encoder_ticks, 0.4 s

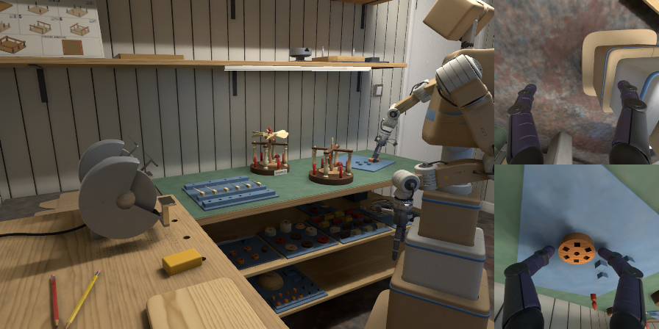R joints 72 60 -118 49 -30 23 -10, 419 -599 805, 30 8 -95, -26 96 0, 70, tips 0 -43 146, 0 43 147. L joints -34 -8 1 114 31 -78 54, 130 290 705, 0 0 -100, 0 -100 0, 126, tips 0 75 146, 0 -74 147. Torso joints 558. Base. Camera -5 1439 1263, 53 -81 -24, -84 -55 -1
2871,2730,707,2604,1705,2315,1937,70,0,-43,146,0,43,147,1665,1958,2057,3349,2401,1160,2667,126,0,75,146,0,-74,147,558,0,0,2048

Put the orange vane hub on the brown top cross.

2870,2730,707,2603,1706,2315,1937,59,0,-38,146,0,38,147,1665,1958,2057,3349,2401,1159,2667,126,0,75,146,0,-74,147,558,0,0,2048
